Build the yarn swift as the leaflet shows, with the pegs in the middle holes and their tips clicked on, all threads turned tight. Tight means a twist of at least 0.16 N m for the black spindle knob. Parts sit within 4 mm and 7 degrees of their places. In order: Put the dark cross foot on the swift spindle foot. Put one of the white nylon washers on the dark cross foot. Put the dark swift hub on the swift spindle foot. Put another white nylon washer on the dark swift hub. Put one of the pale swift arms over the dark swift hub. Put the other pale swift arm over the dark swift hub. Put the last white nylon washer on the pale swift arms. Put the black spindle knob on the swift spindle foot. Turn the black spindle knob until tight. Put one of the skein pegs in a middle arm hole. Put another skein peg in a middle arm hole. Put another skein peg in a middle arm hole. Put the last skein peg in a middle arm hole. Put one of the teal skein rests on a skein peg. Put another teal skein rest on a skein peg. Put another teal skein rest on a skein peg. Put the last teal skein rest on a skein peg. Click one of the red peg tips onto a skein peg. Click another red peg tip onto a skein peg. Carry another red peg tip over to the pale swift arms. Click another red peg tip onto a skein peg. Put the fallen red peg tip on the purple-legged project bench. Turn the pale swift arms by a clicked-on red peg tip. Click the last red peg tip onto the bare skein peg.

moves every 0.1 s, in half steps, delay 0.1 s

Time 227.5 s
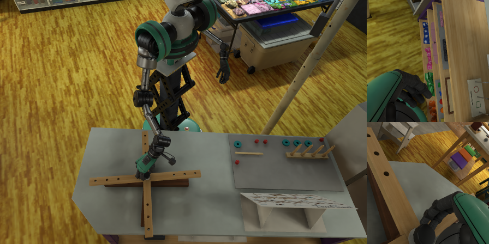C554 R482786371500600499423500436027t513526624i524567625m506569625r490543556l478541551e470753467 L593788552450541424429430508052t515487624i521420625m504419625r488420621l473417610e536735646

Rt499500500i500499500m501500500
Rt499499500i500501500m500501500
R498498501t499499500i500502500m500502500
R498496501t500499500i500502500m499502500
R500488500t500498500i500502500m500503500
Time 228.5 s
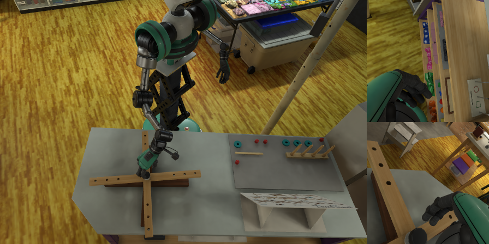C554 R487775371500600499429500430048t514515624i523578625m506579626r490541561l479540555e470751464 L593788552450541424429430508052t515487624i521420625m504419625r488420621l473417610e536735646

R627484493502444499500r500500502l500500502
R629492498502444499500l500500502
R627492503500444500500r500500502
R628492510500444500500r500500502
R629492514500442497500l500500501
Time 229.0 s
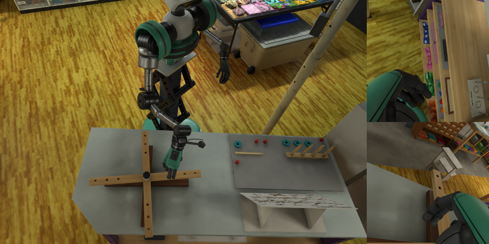C554 R522770371499600500474500403048t515515624i523578625m506578626r490541564l478540559e480749461 L593788552450541424429430508052t515487624i521420625m504419625r488420621l473417610e536735646

R629492520500444497500r500500502
R626492522500444497500
R627492527502446499500
R624492529500446500500
R620492530499448498500
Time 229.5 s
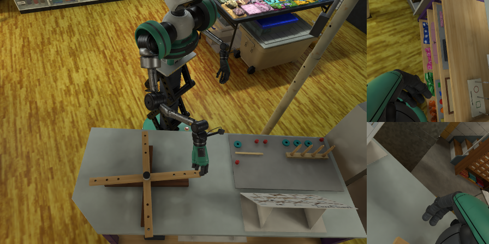C554 R551768377499600500518501402048t515515624i523578625m506578626r490541566l478540560e488747459 L593788552450541424429430508052t515487624i521420625m504419625r488420621l473417610e536735646

R611494530500452497500
R586494523500462497500
R559496515500474497500
R528498507
R510500505500496500500
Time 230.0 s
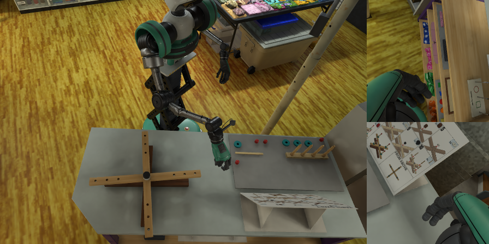C554 R573767383500600500549500413048t515515624i523578625m506578626r490541566l478540560e498743457 L593788552450541424429430508052t515487624i521420625m504419625r488420621l473417610e536735646

R500500500
hold
hold
B504503502
B510509506
B517516512
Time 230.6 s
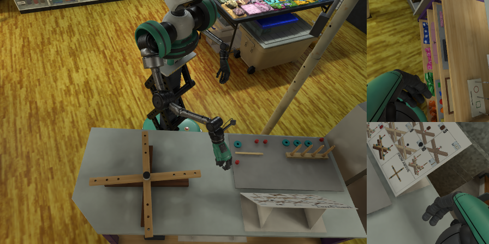C554 R574767383500600500550500414048t515515624i523578625m506578626r490541566l478540560e502742457 L594788552451541423429430508052t515487624i521420625m504419625r488420621l473417610e538735646

B524523516
B531529520
B536534523
B539538527
B542541529
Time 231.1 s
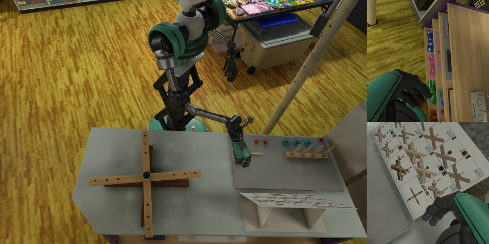C554 R606767389500600500556500417048t515515624i523578625m506578626r490541566l478540560e530742458 L614788558456541420429430503052t515487624i521420625m504419625r488420621l473417610e552735649

B544543530
B545544530
B545543530
B544542529
B541539527
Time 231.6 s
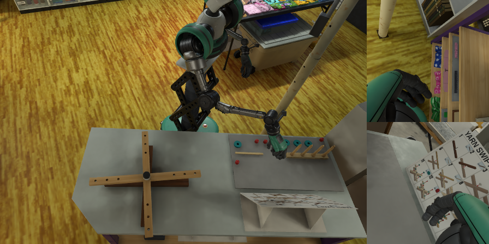C554 R654767403500600500564500423048t515515624i523578625m506578626r490541566l478540560e571742463 L644788572464541416429430496052t515487624i521420625m504419625r488420621l473417610e573735655

B536535524
B531529521
B525524517
B519518513
R494498500502500499500 B512511508
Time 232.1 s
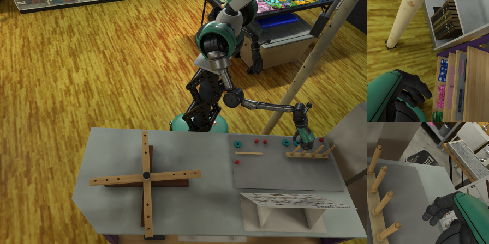C554 R686767415499600500570500428048t515515624i523578625m506578626r490541566l478540560e595742468 L664789583470541414430429491052t515487624i521420625m504419625r488420621l473417610e585735660

R494498500
hold
hold
hold
hold
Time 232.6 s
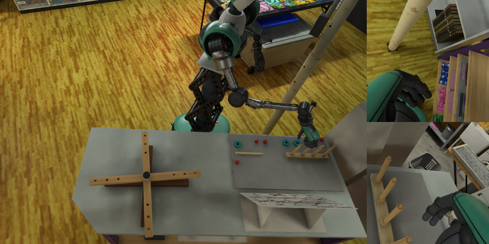C554 R691767417500600500571500429048t515515624i523578625m506578626r490541566l478540560e600742469 L667788585472541413430430490052t515487624i521420625m504419625r488420621l473417610e587735661

hold
hold
hold
hold
R500524503t500503500i500497500m500496500
